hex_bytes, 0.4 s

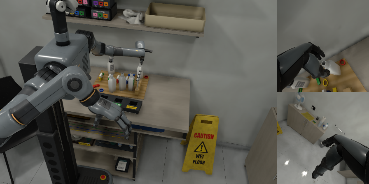R -71 616 597, 0 100 0, 99 0 -16, 96, tips 17 -13 122, 29 106 123, 6 107 125, -18 107 121. L 68 1033 1788, -1 100 0, -7 0 -100, 48, tips 17 -14 124, 26 -79 125, 6 -79 125, -13 -40 67. Base. Camera 2051, 2 61 79, 100 -4 0

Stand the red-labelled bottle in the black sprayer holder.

8008008008008008000008008008008008008008008008008008008007C96CB8128137FBB7B800800800800800800800800800800800800800800800800
